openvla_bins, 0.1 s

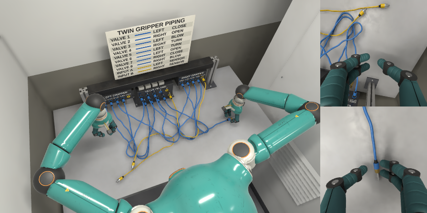R 402 64 1297, -2 58 81, -33 -77 54, 25, tips 0 -22 145, 12 21 146, -12 21 146. L -249 121 1042, -3 57 82, -85 42 -33, 15, tips 0 17 146, 12 -16 146, -12 -15 147. Base. Camera 1128, 2 -58 -82

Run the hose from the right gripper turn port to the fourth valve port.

128 128 128 128 128 128 52 128 128 128 128 128 128 128 128 128 128 128 128 128 128 128 31 128 128 128 128 128 128 128 128 128 128 128 128
